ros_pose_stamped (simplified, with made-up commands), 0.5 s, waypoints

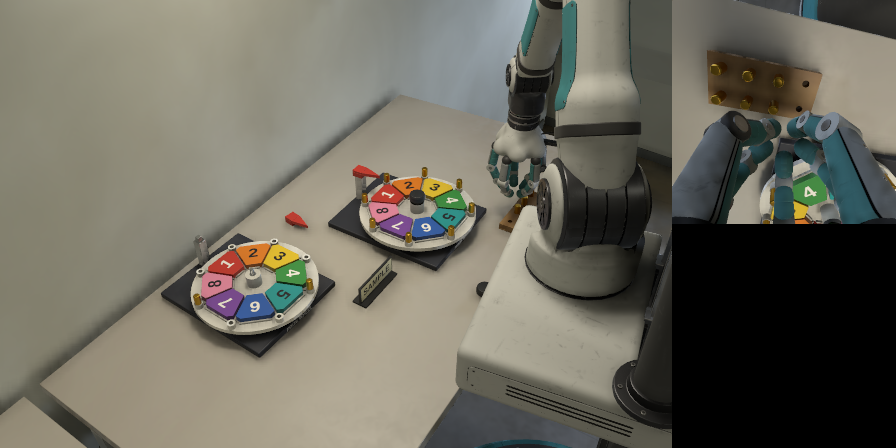R 237 -383 91, 1 0 -100, 79 62 1, 21, tips 0 -18 146, 18 -6 147, 11 15 147, -11 16 146, -18 -6 146. Base. Camera 13 726 912, 40 -67 -63, -89 -46 -7
pose: {position: {x: 0.2370, y: -0.3833, z: 0.0911}, orientation: {x: 0.437, y: 0.899, z: 0.004, w: 0.003}}
gripper: {position: 0.0213}
thumb: {thumb_x: 0.0000, thumb_y: -0.0182, thumb_z: 0.1465}
index: {index_x: 0.0177, index_y: -0.0059, index_z: 0.1465}
middle: {middle_x: 0.0109, middle_y: 0.0148, middle_z: 0.1465}
ring: {ring_x: -0.0115, ring_y: 0.0156, ring_z: 0.1462}
little: {little_x: -0.0176, little_y: -0.0062, little_z: 0.1465}
base: {forward: 0.0000, left: 0.0000, turn_left: 0.000}

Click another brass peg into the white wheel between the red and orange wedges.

pose: {position: {x: 0.2254, y: -0.3994, z: 0.0399}, orientation: {x: 0.436, y: 0.900, z: -0.001, w: 0.002}}
gripper: {position: 0.0210}
index: {index_x: 0.0176, index_y: -0.0062, index_z: 0.1467}
middle: {middle_x: 0.0107, middle_y: 0.0148, middle_z: 0.1466}
ring: {ring_x: -0.0113, ring_y: 0.0155, ring_z: 0.1461}
little: {little_x: -0.0176, little_y: -0.0061, little_z: 0.1465}
base: {forward: 0.0001, left: 0.0000, turn_left: 0.000}
